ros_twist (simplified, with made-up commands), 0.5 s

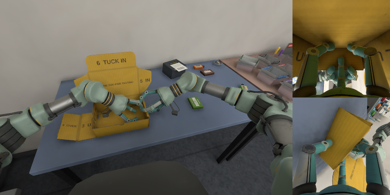R 524 -91 56, -2 87 -49, -2 49 87, 50, tips 0 -35 148, 25 19 146, -25 20 146. L 525 -51 26, 2 -70 -72, 86 38 -34, 40, tips 0 26 147, 23 -14 147, -26 -15 148. Base. Camera 103 -15 521, 72 -14 -68, -19 -98 0

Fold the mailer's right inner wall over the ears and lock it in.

right_twist: {linear: {x: -0.001, y: -0.001, z: -0.004}, angular: {x: -0.29, y: -0.01, z: 0.01}}
right_gripper: {position: 0.027}
right_thumb: {thumb_x: 0.000, thumb_y: 0.005, thumb_z: -0.002}
right_index: {index_x: 0.004, index_y: -0.010, index_z: -0.002}
right_middle: {middle_x: -0.003, middle_y: -0.011, middle_z: -0.002}
left_twist: {linear: {x: 0.000, y: 0.001, z: 0.000}, angular: {x: 0.00, y: 0.00, z: 0.00}}
left_gripper: {position: 0.045}
left_thumb: {thumb_x: 0.000, thumb_y: 0.002, thumb_z: -0.001}
left_index: {index_x: 0.000, index_y: 0.000, index_z: 0.000}
left_middle: {middle_x: 0.007, middle_y: 0.004, middle_z: -0.002}
cmd_vel: {linear: {x: 0.000, y: 0.000}, angular: {z: 0.000}}
